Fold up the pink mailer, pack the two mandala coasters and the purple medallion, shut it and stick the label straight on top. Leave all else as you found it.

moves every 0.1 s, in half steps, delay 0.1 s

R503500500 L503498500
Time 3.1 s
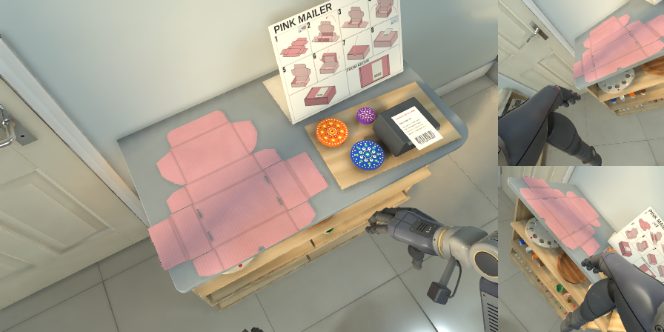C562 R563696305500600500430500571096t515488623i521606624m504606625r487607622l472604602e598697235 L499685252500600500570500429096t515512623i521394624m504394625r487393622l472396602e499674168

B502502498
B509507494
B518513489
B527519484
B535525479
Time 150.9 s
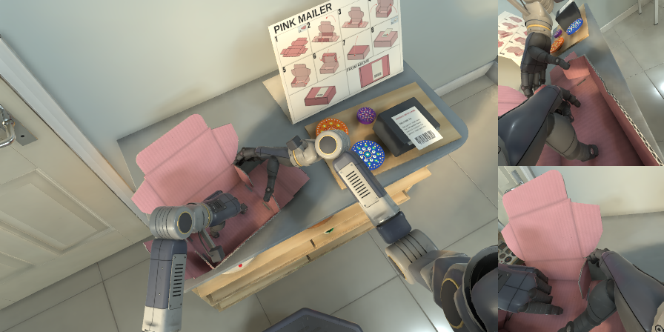C562 R486714353441558443439514578096t519476616i518620614m504621615r488621613l471617593e576703301 L473724329500600501426501433052t515499624i514409625m506457574r490459566l479461559e441697242

L499536496t500499501
Ri505501499 Li501498500
Lt500498501
Li501497501
Ri505502500 Lt500497501
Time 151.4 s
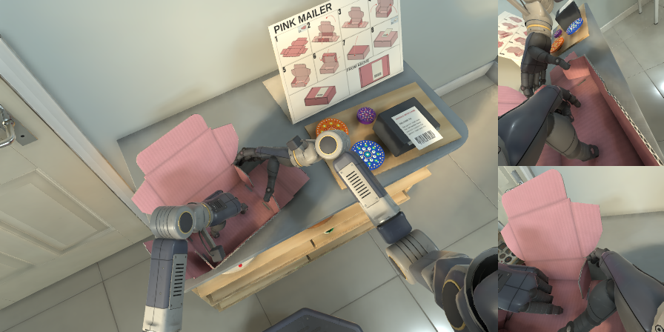C562 R486714353441558443439514578096t519477616i519620613m504621615r488621613l471617593e576703301 L473724330500600501426500433052t515500624i515409625m506457574r490459566l479461559e441697242

R497500504496498497500t499492495i506510494m500508494r500509492l498508491 Li501496500
R498508510484494489500t498489492i506512492r500510492l498508492
R497510516475492483500t497491493i506512491m500507495l498506492 Lt500493500i501504500m500500499r500500499
R496502520471492480500t498495495i504508494 Lt500486500i501512500m500500497r500500497l500500497
R498498520472492478500t498497497i501504496 Lt500482500i501516500
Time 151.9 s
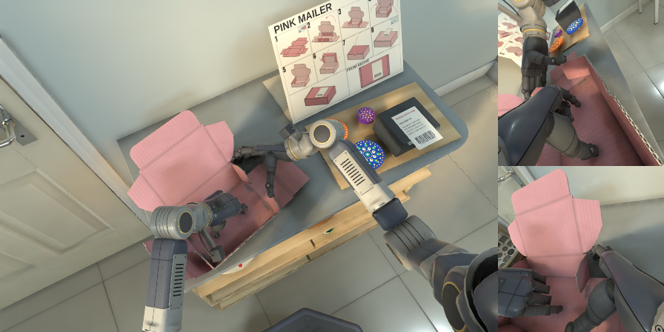C562 R486715355449554433438531572096t516466609i525632605m504630609r488631605l469624584e574699308 L473724329500600501426500433052t515499624i515409625m506457574r490459566l479461559e441697242

R499496516472492478500i497498501l500500501 L499536496t500486501i501512501m500500497r500500497
R494496511474494478500i496496504 Lt500489501i501508501m500500497r500500497l501499498
R489500504478498479500i496496504r498500500 Lt500491501i501506501m500500497l501499498
R483504493482502480500r497499500l500500499 Lt500493501i501504501m500500497r500500497l500500498
R478506479487504485500r496499500 Lt500494500i501502500r500499498l500500498
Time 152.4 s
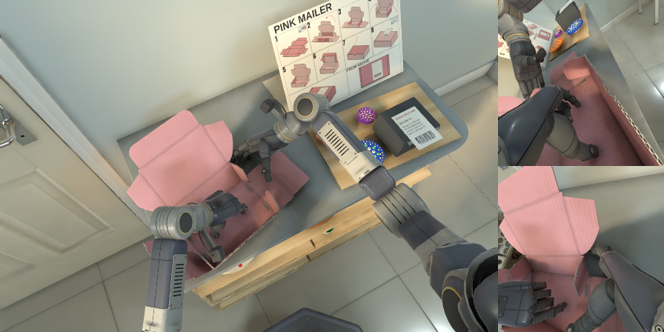C562 R484712358461546420443556560096t515464606i521631607m504630609r491631604l470625584e568688322 L473724330500600501426501433052t515500624i515410625m506456569r490460561l479460555e441697242

R481508472493504493500l499501499 Lt500495500r500499499l500500499
R496512471504502503500r495499501l499502498 Lt500496500i501501500m500500501r500499501l500500501
R509514473512500513500r494500501 Li501500501m500500503r500500502l500500502
R516512473515498515500r494499501 Li500500501r500501503l500500503
R518512471517500516500r493499501 Lt499497501m500500503
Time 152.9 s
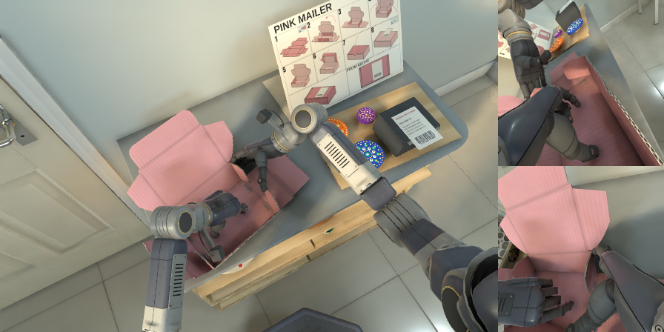C562 R483713352458549424444551565096t515464606i521631607m504630608r489631604l469625583e569692318 L473724330500600501426501433052t516500624i515409625m506457569r490459561l479460555e441697242

R520514463519504516500r495499501 Lr500500502l500501502
R523518456521506516500i501498501e533550417 Lm500500502
R523520456523508517500i501497502e529546408
R518520463519506516500i501496503r500500501 Li500499500r500500501
R509518477514502513500i500495503m499498501r500499501 Ll501500501
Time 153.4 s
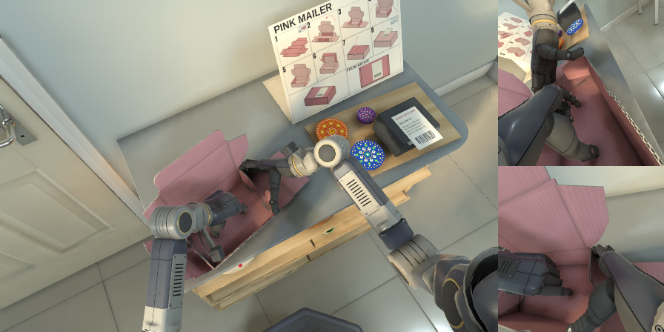C562 R488716343445557439442527577096t515464606i522632605m505633607r484631604l469625583e577704298 L473724330500600501426501433052t515500624i515410626m506457572r491459564l478461558e441697242

R502518488510500510500m498495502r501499501 Lm500500501
R502516490511500508500i500494504r501499501
R502516490509500508500i500493505m498493503r502499501
R500516492505500505500t494501500r502500500
R500514492i500492506m499492504r502501499
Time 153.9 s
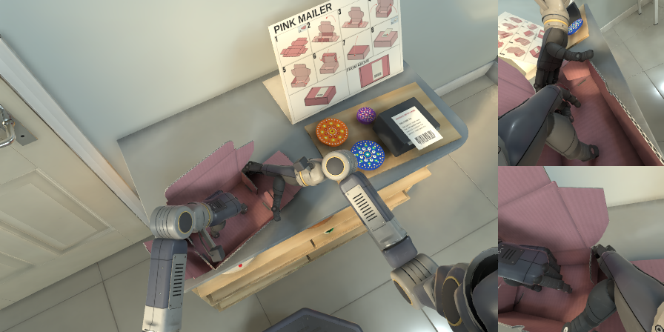C562 R489718342440557444441515579096t523463606i521633604m504634606r486630605l469625583e577708289 L473724330500600501426501433052t515500624i515410625m506457573r491459564l479461558e441697242

R500514490504500503500t491501501i500492506 Lt500498500
Rt490502501i500491506m499491503
R500512490m499491504
R500508488502500502500t488502502i499491507m500491504
R500504488t487503502i499490507m500491505
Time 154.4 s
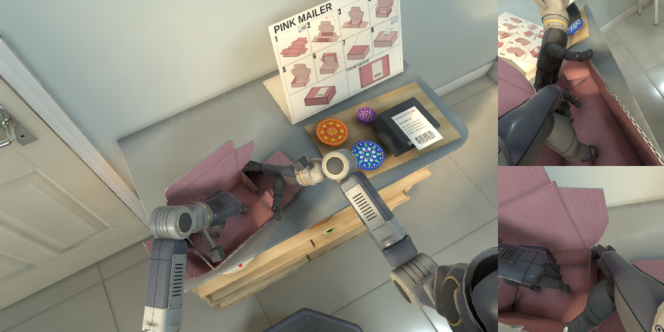C562 R489718343441558444441515579096t522462605i522632605m503632607r488631604l469625583e577708289 L473724330500600501425501433052t516500624i515409625m506457573r491459564l479461558e441697242

R500500488502498502500t486503501m501490505
R502498488t486503501
Rt487503500i500489507
Ri501488507m503490505
Rm503489505
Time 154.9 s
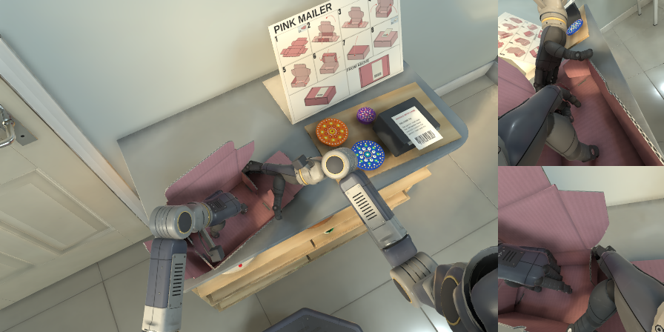C562 R489717343441558444442517579096t514463605i520632606m502632607r488631604l469625583e577708289 L473724330500600501425501433052t516500624i515409625m506457573r491459564l479461558e441697242

R500504488t491503501m504489505
Rt491503502i502488507
R500504488503496505500t498507507i501496503m503496502r500494505l502494507
R500504490t501509509i501497502m502497502l502495506
R498502491t500508506i500494504m502496502
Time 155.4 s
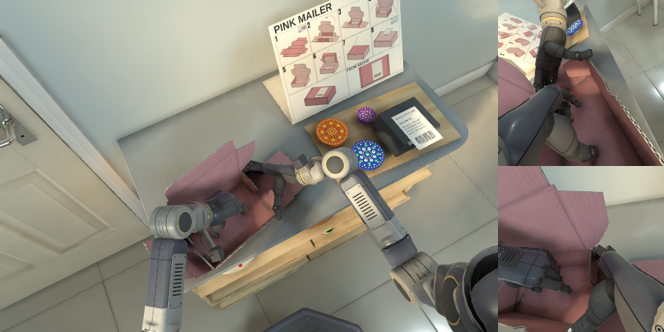C562 R489717343441558444442518579096t515464607i521632606m503632607r488628607l470622587e577707289 L473724330500600501425501434052t516500624i515409625m506457573r491459564l479461558e441697242

R495502495t499514508i500489507m501492504
R494502499t498517509i500487508
R492500500t498517509m502492504r500499501
R492502498t496515508i501490506
R492504498t496513507i501491505m502494503r500499501l500499501
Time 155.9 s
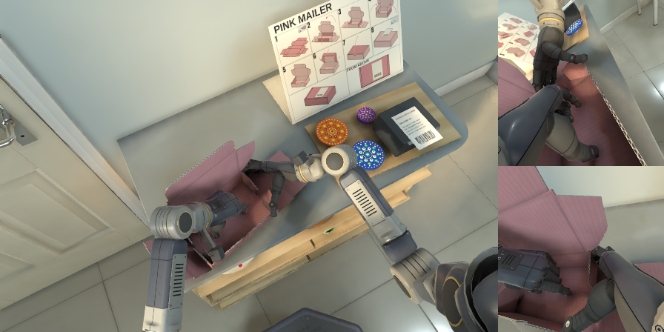C562 R489716344441557443441517579096t520473613i520626609m502628609r488625610l471620589e577707291 L473724329500600501425501434053t515501624i515410625m506457573r491459564l479461558e441697242

R492504498t496512506i501492505r500499501
Rt496512506i501492504m501495503r500498501l500499502
Rt495512505i501493504m501495503r500498501
Rt495511505i501492504r500498501l501498502
Rt495511505m501495503r500499501
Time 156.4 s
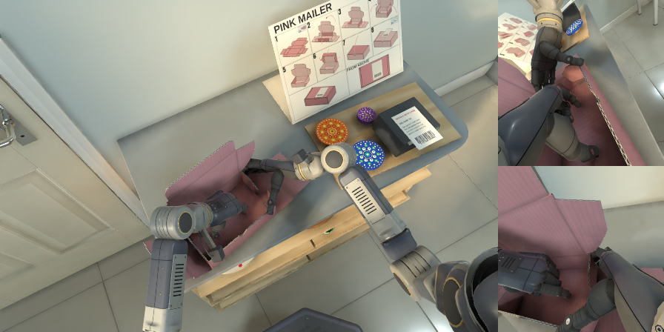C562 R489716345441557443441517579096t521478617i520622612m503625611r488622611l471618592e577706293 L473724329500600501425501433053t515501624i515410625m506457573r491459564l479461558e441697242

hold
Rt495512505i501492505m501494503r500499501
Rt500501500i502499502m500499503r500500499
Ri504496504m501497504
Rt500501500i506496503m501497504r500501500
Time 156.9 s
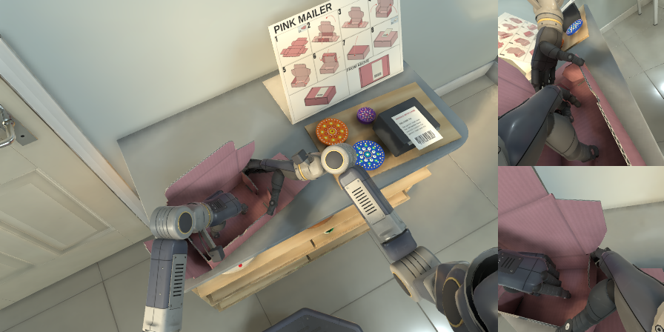C562 R489716345440557444441516579096t522477616i520623612m503626613r488621612l472617592e577707292 L473724329500600501425501433053t515501624i515410625m506457573r491459564l479461558e441697242

Ri506496504m501497504
Ri506496504m500496504
Ri504496503m499496504
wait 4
R495506495504496503500
R495508495505496503500
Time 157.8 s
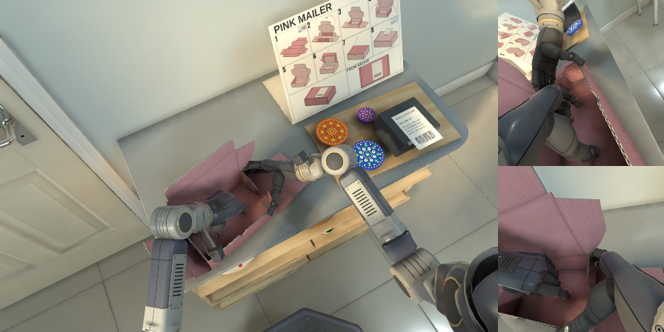C562 R489716345440557444441516580096t523476615i524624613m504625618r488622612l472617592e577707292 L473724329500600501425501433053t515501624i515410625m506457573r491459564l479461558e441697242

R496508497505498503500
R496508497507498504500
Ri496500501m499510495
Ri493498502
Ri493497502m499510494
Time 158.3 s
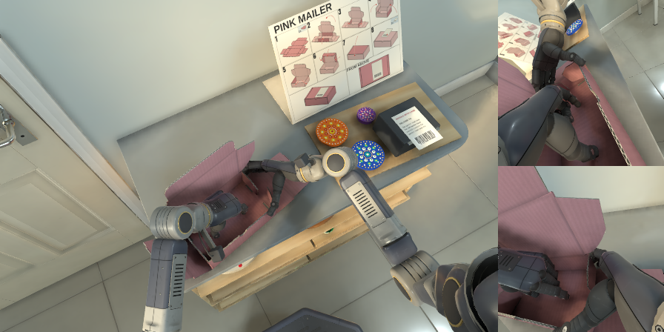C562 R489717345438557446441512580096t526475615i523625613m504626618r488622612l472617592e577707290 L473724329500600501425501433052t515500624i515409625m506457573r491459564l479461558e441697242

Ri494494503m500501499
Ri499494503m500497502
R496508499i504495503
R494508501
hold
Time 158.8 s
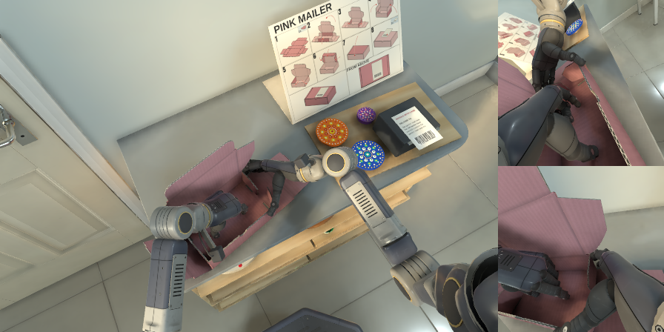C562 R489717345439558446440511580096t526475615i518624613m503631615r488622612l472617592e577707290 L473724329500600501425501433052t515500624i515409625m506457573r491459564l479461558e441697242

R494508501
Ri504500500 L497528495
Ri506500500 L499522496496498501500
Ri507499501 L498514498
Ri506496503 L498506498498498502500r499500501
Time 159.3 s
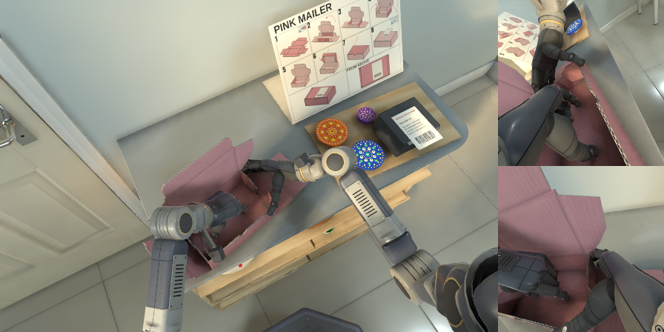C562 R488717345439557446441512579096t527474614i521626612m503631615r488622612l472617592e577707291 L473724329500600501426501433052t514500624i514409625m506457573r491459564l479461558e441697242

Ri504493504 L499496496
Ri501491505 L501484494498498502500
L499468494i501499500m500500501r500500501l500500501
L497462493
L499474494i500499500
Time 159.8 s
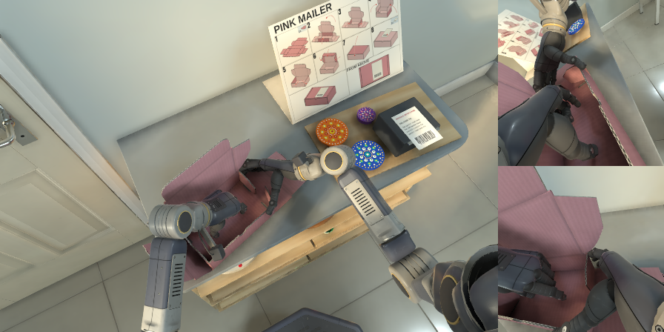C562 R488717346439557445440512579096t527474615i525623614m503631615r488622612l472617592e577707291 L473721329500600500427499432051t515498624i515409626m506457573r490459565l479461559e441696242

hold
hold
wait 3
L498502500
hold
hold
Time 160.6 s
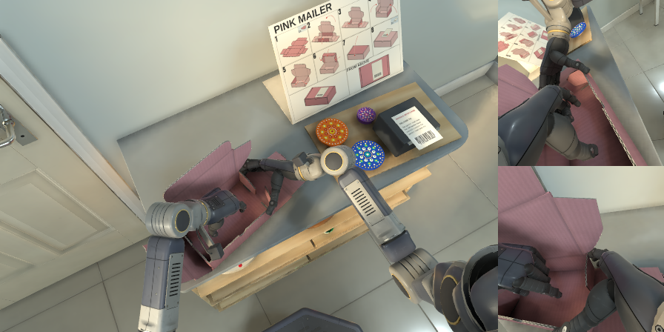C562 R488717346439557446440512579096t527474615i525622615m503631615r488622612l472617592e577707291 L472718328499600499427499432051t515498624i515408625m506457574r490459566l479461560e440695243

L500500498
hold
L500494498t500495500i500504500
L499462496500498500500t500487500i500512500
L495426493t500487500e473472521
L492404490500496500500t500488500i500511500e466462528
L481398482500496500500t500498500i500503500e467462524
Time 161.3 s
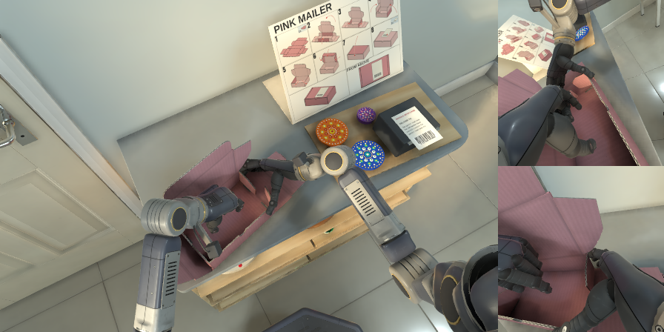C562 R488717346439557446440512579096t527474615i525622615m503631615r488622612l472617592e577707291 L472709327499600500427499431036t515488624i515418626m506457574r490459566l479461560e437693245

L460424457504498499500t501486498i502515498m500500498r500500498l500500498e474484487
L433458436511500496500t500498500i500505500m500500501r500501500l501500500e485512444
L420488423515502495500t500498500m500500501
L416506418515504495500t500491499i500510498m500500499r500500499l501500500
R499506496 L414514418513504495500t500501500i500499500m500499500r500500501l500500501
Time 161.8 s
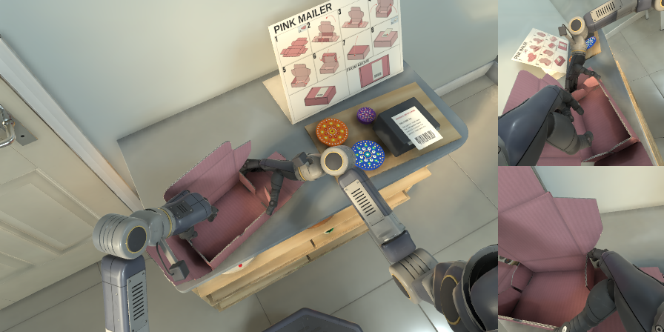C562 R488717346439557446440512579096t527474615i525622615m503631615r488622612l472617592e577707291 L458693315501600507429506430022t515479624i515428625m506457574r490460566l479461559e432692237

L414516420513504495500m500500501
L414516418513504496500r500500501
L416518420513502496500e517510436
L425526428513502495500e506500428
L437540438511504496500e509500436
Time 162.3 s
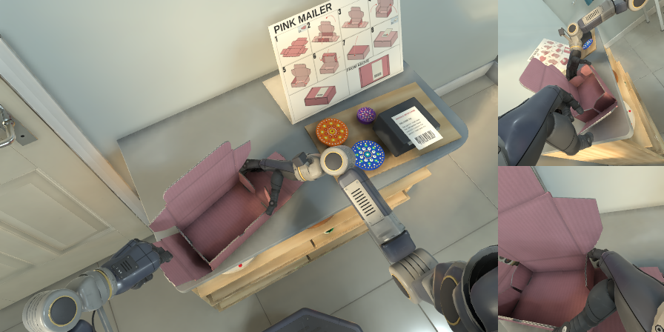C562 R488717346439557445440512579096t527474615i526622615m503631615r488622612l472617592e577707291 L435696293506598521427519434023t515480624i515427625m506457575r490460566l479461560e439699217

L464552464506502499500e521508467
L493556493
L504536503
L504512501
hold
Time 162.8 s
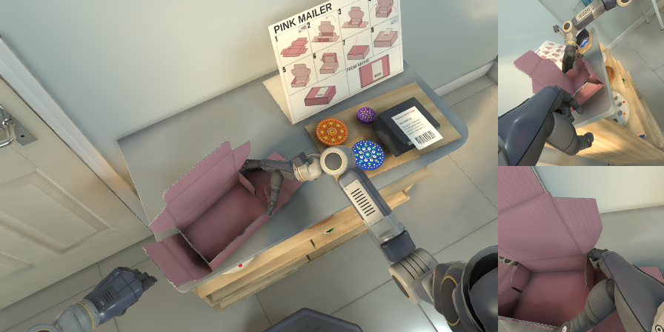C562 R488717346439557445440512579096t527474615i526622615m503631615r488622612l472617592e577707291 L427708286508596527427524436023t515480624i515427625m506457575r490460566l479461560e444701209

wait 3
L502498500
hold
hold
L516490513
L531482527498498502500
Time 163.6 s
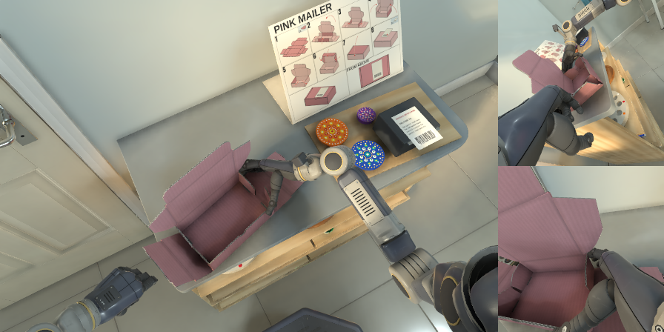C562 R488717346439558445440512579096t527474615i526622615m503631615r488622612l472617592e577707291 L427708286508596526427523436023t515480624i515427625m506457575r490460566l479461560e445701209

L538480532495498503500
L541480531495498505500
L537478530494498509500
L533476527489498512500
L529476526487498514500
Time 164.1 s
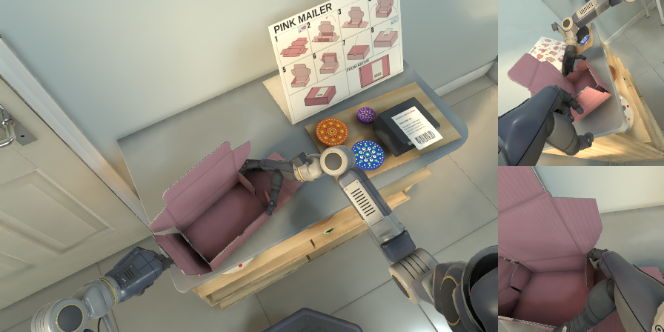C562 R488717346439558445440512579096t527474615i526622615m503631615r488622612l472617592e577707291 L437702294502598521427516434023t515480624i515427625m506457575r490460566l479461560e442700213

L531478527487498514500
L535482527487498514500i499493501e461472531
Ri495501500 L535488527489498514500i498488501e465474532
Ri494499501 L527496520492498509500i498482502
Ri496495504 Li497478502
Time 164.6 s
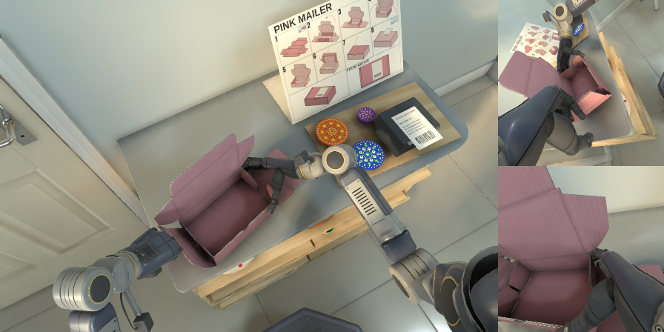C562 R489717347438558447441511580096t524475615i519630609m503631615r488622612l472617592e577707291 L443697300489599510428499431016t515480624i517441623m506457575r490460566l479461560e431694220

Ri501490506 Li497475502
Ri503489507 Li497473502
Ri503490507 Li497471501
L504506503502502498500i497471501
L498508498505502495500i497471500
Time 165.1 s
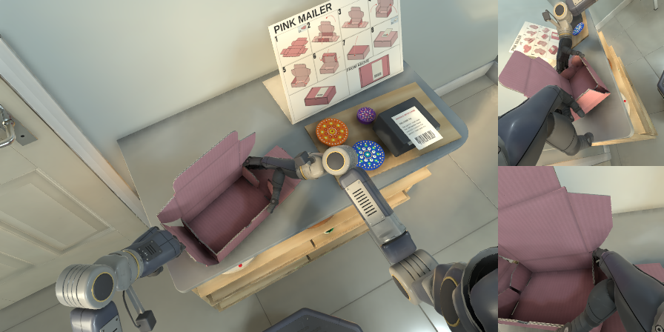C562 R489717348437558448442511581096t523475615i517631608m503631615r488623612l472617593e577707291 L443697300489599510428499431020t515480624i516433625m506457575r490460566l479461560e431693221

L495510493505502493500i497474499
L492510490504502493500
L490512488505500493500
L486516487507500493500i499490499
L483518484508502491500i499496499
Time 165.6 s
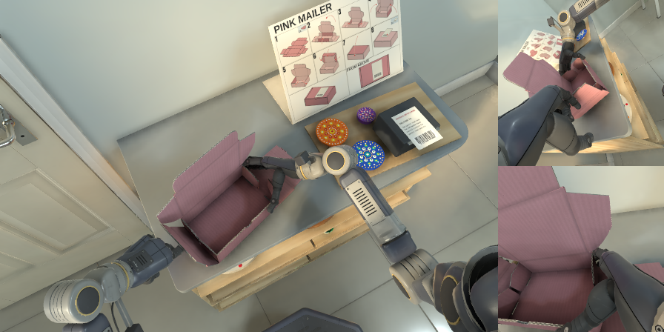C562 R489717347437558447442511581096t524475615i518631608m503631615r488622612l472617593e577707291 L440700297496599516427509432031t515480624i514412625m506457575r490460566l479461560e435697217

L481516482508502489500i500501500
L480516480508502489500i500505500
L484514480508502491500i501509501
Ri500494504 L490508488505500495500i501512500
Li501511500
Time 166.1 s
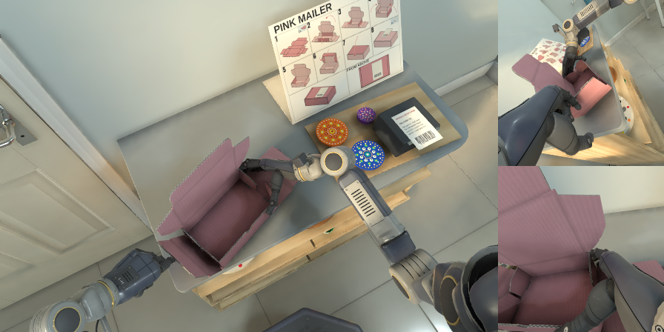C562 R488717346439558446441511580096t524475615i520629611m503631615r488622612l472617593e577707291 L435704293505597524427520435028t515480624i514418626m506457575r490460566l479461560e442701212

Ri501494504
hold
L500496498500496500500t499506500i500495500
L499480496505478497500t500515500i500486500
L497464493507460493500t500515500i500485500
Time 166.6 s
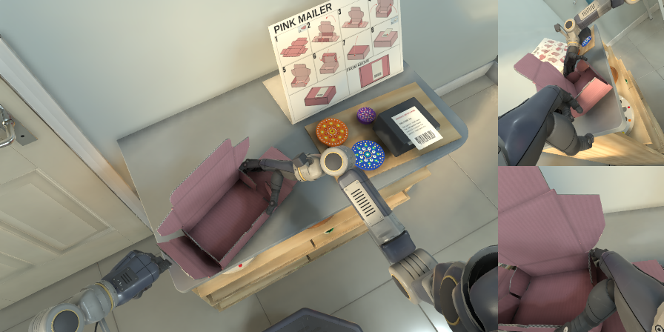C562 R488717346439558446440511580096t525475615i522629611m503631615r488622612l472617593e577707291 L435703293505597525430521432029t515483624i515423625m506457575r490460566l479461560e443701212

L501460494508450491500
L503462496510448492500
L508472502510448492500
L515484509510448492500
L523496519510448492500
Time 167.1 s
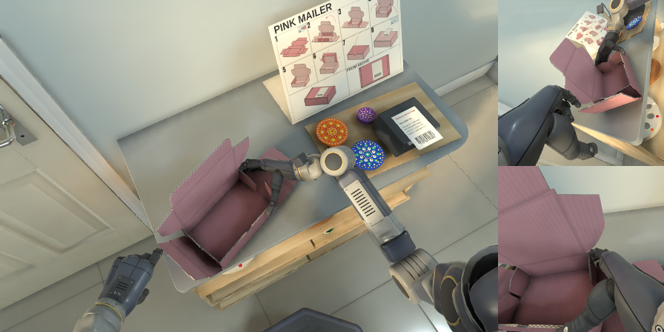C562 R488717346439558446440511579096t525475615i522629611m503631615r488622612l472617593e577707291 L435694293499594534470532410048t515496624i515410625m506457575r490460566l479461560e457707212

L528504524510448492500
L531510529510448492500
L531514529507448493500e655486529
L529514528507450493500
L521512527507456495500
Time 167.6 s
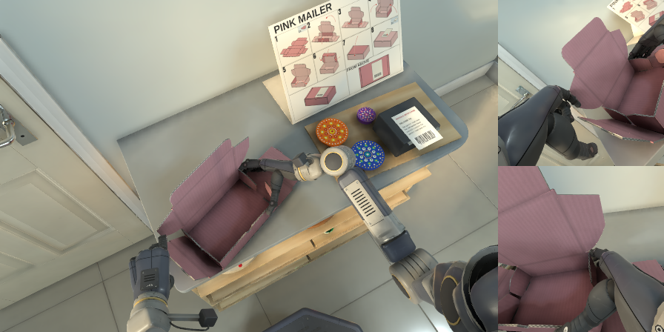C562 R488717346439558446440511579096t525475615i522629611m503631615r488622612l472617593e577707291 L442696301488591539520541411048t515496624i515410625m506457575r490460566l479461560e493709219

L506508522505476497500
L495502517502492500500
L496496518
L511490518
L517488518i500498500e475510503
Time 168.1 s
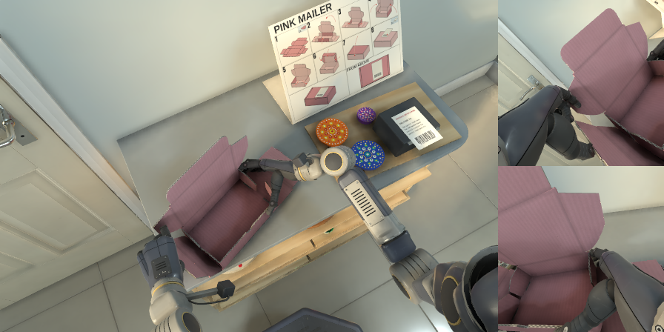C562 R488717346439558446440511580096t525475615i522629611m503631615r488622612l472617593e577707291 L444697307483590539534543416048t515496624i515411625m506457575r490460566l479461560e504706220

L517488518e473510505
L517488518e471508502
L517490518i500497500e473506503
L517492518e478504506
L515494515e484502507
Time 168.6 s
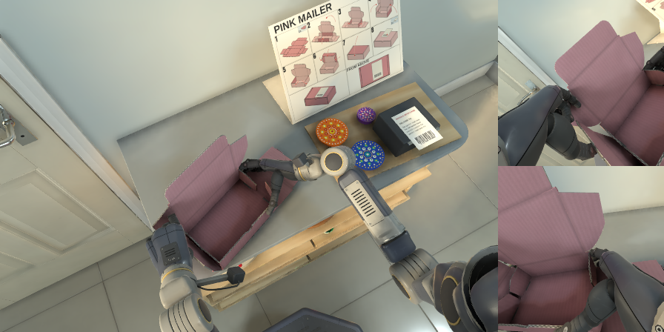C562 R488717346439558446441511580096t525475615i522629611m503631615r488622612l472617593e577707291 L449694312483591539534543416048t515497624i515410626m506457575r490460566l479461560e497709221

L509496508e491500506
L504498503e497500504
Le500498502
Li500498499
Lt501500501
L505500503
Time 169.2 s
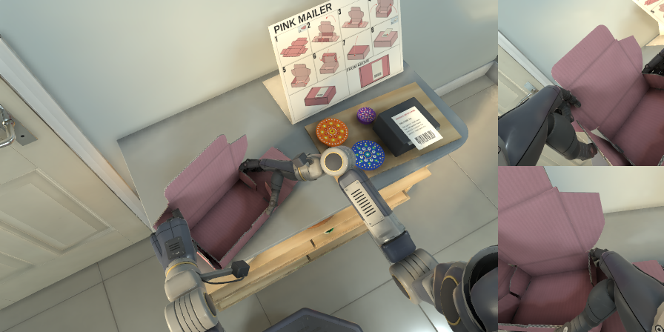C562 R488717346439558446441511580096t525475615i522629611m503631615r488622612l472617593e577707291 L450693314483590539534543416048t515497624i515410626m506457575r490460566l479461560e495709221

L512498511
L515496515
L515496515
L516498520i501499500
L520500522
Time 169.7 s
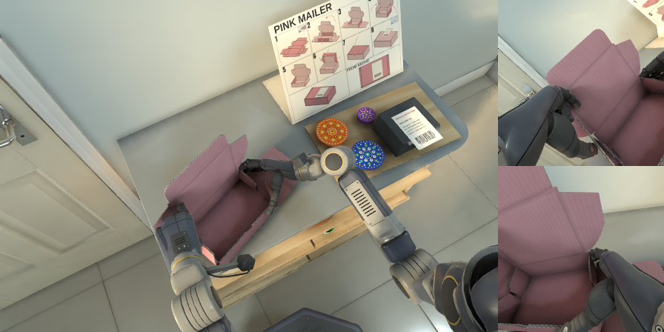C562 R488717346439558446441511580096t525475615i522629611m503631615r488622612l472617593e577707291 L453692317483590539534543416049t515497625i515409625m506457575r490460566l479461560e499708225

L514502513
L505500503
Lt501499499
Li499500500
Li499500501
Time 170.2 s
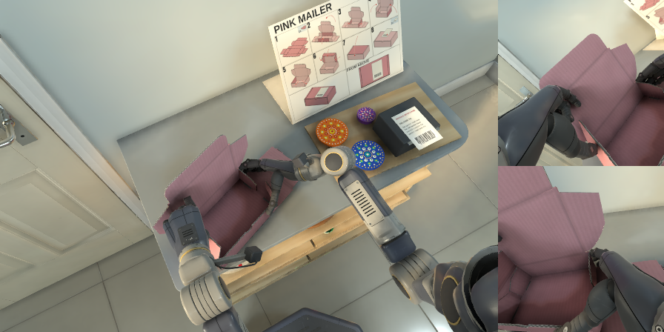C562 R488717346439558446441511580096t525475615i522629611m503631615r488622612l472617593e577707291 L456692320483590539534543416049t515497625i516409625m506457575r490460566l479461560e502707227

hold
L498500498
L496502497
hold
Lt501500501
Li499499499
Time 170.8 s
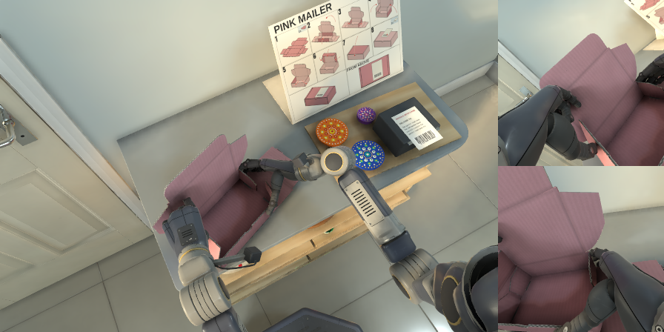C562 R488717346439558446441511580096t525475615i522629611m503631615r488622612l472617593e577707291 L456693320483590539534543416048t515497624i515410626m506457575r490460566l479461560e502707227

hold
L491502484t500490500i500505499e482506488
L477502461t500489500i500512500e450516464
L468500447t500490499i500513500e450514455
L466498446t500490500i500511500e497500473
L469500449498504500500t500488499i501512499m500500498r500500499l500500499e530490492
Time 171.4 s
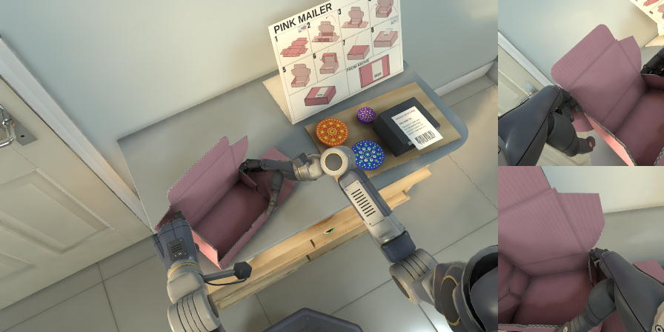C562 R488717346439558446441511580096t525475615i522629611m503631615r488622612l472617593e577707291 L450693312483590540534543416031t515486624i515422625m506457575r490460566l479461560e495709220

L475500450496514501500t499500500i500503500m500499500r500499500e507496497
L480498455495528505500t500501500i500502500r500499500
L486496469493544507500t500501500i500498500m500500501r500500501
L490494478490558508500i500499500
L492496478488564510500
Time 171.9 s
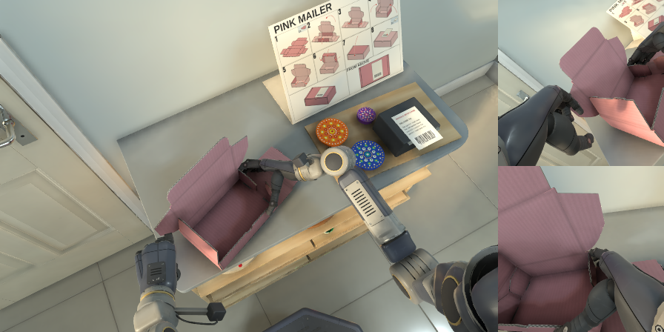C562 R488717346439558446440511579096t525475615i522629611m503631615r488622612l472617593e577707291 L445692301490592539509540409024t515481624i515428625m506456574r490460566l479461559e489710218

L496494479488564510500
L498494481490564510500
L498494481490564508500
L498492481488564508500e387450492
L499490485490556508500e406452502
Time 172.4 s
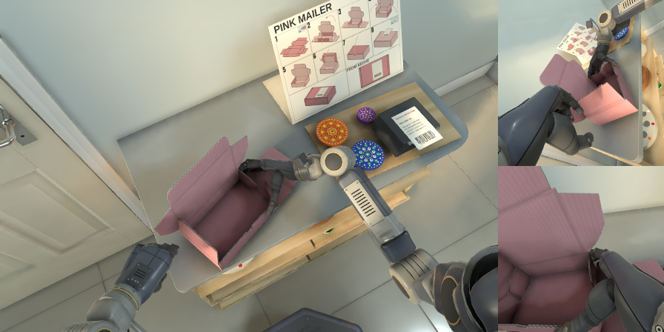C562 R488717346439558446440511579096t525475615i522629611m503631615r488622612l472617593e577707291 L444691296502595531450528418023t515480624i515427625m506457574r490460567l479461559e450704211

L500494492495532503500e450472504
L501498496498510500500
L502500498500502500500
hold
hold
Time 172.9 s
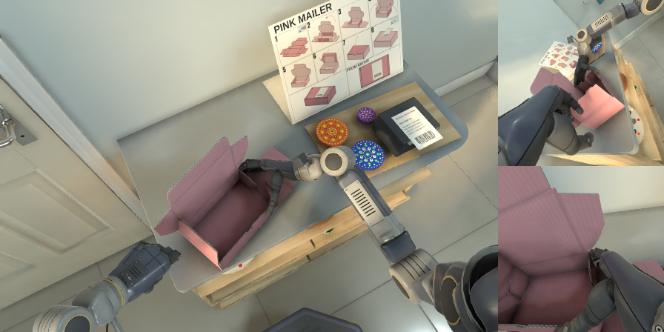C562 R488717346439558446440511579096t525475615i522629611m503631615r488622612l472617593e577707291 L444690294505596527433524430023t515480624i515427625m506457574r490460567l479461559e438698211

hold
hold
L502500498
L504500499
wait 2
L504502501
L516520513
